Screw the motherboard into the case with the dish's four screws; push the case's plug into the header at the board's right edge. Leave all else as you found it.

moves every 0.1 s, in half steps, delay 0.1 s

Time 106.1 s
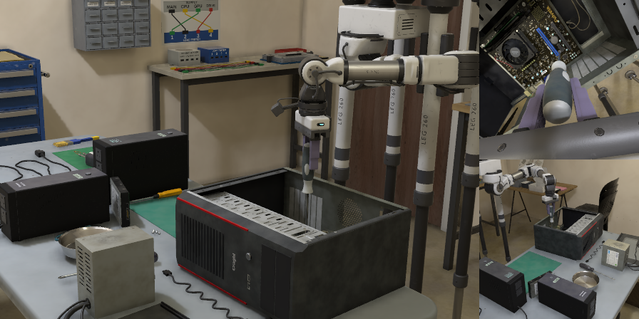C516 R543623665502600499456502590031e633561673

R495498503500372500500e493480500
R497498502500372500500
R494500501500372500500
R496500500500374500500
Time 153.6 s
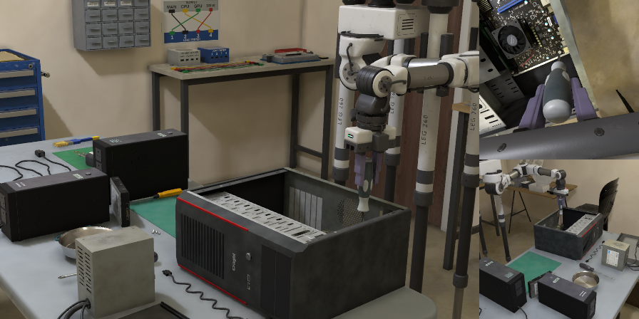C516 R572624634499600500576501565031e649563684

R500498504500374500500
R500500504501374502500
R500500504501372502500
R499500505500372500500
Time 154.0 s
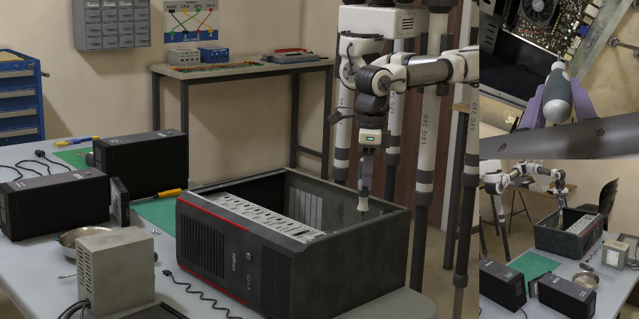C516 R573624634499600500500500600031e649559685

R497498506500374500500e497482502
R496498505500374500500
R497498502501374502500
R494500501500374500500
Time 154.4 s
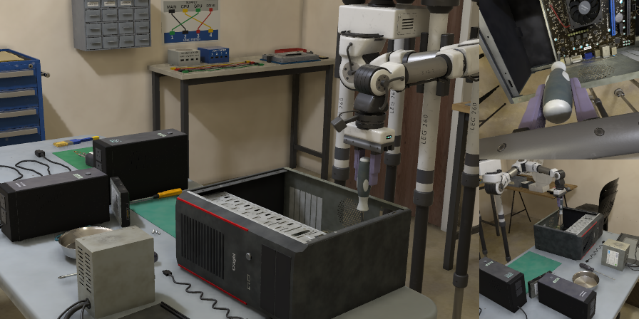C516 R572624635500600499424501564031e648555685

R494498501500374500500
R494500501500372500500
R495498499501372502500
R495498499501374502500e488478500
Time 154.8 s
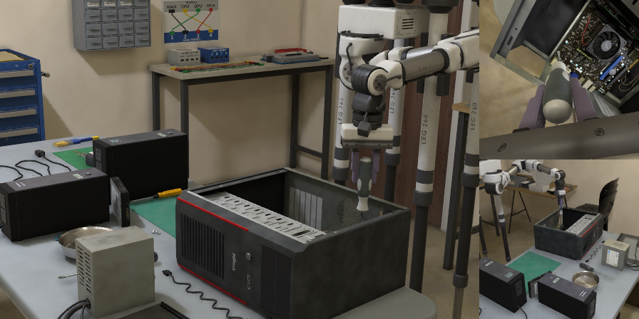C516 R571624635501600500401501483031e645549685

R496498498500374500500e493498495
R496500498502374499500e499512494
R498500497500374500500
R497498495500374500500
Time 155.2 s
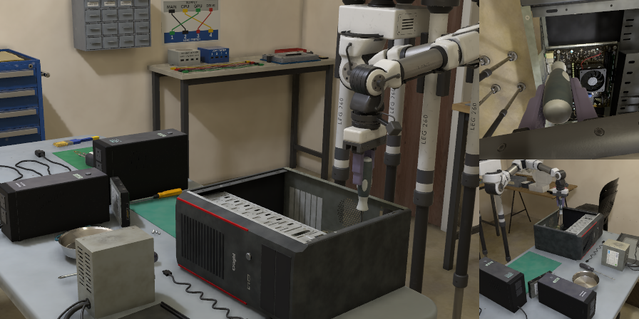C516 R570624635501600501449501414031e644549685

R498498497500380500500
R498498497501420502500
hold
R500500500500494500500
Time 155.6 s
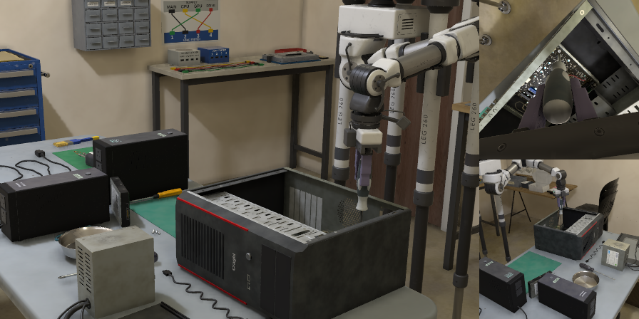C516 R570624634500600501513501401031e642544685

hold
hold
hold
R504504500
R506508499
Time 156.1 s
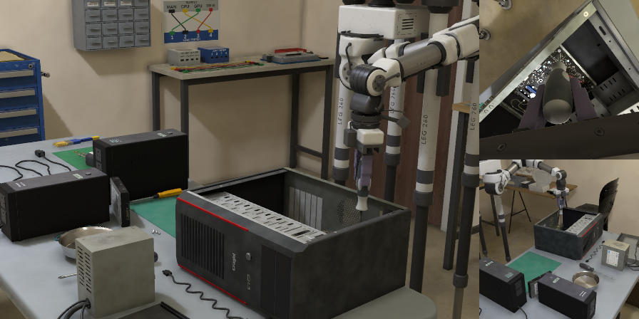C516 R570624634500600501514501401031e642544685

R506510499
R502510499
R502510499
R500510500500508500500
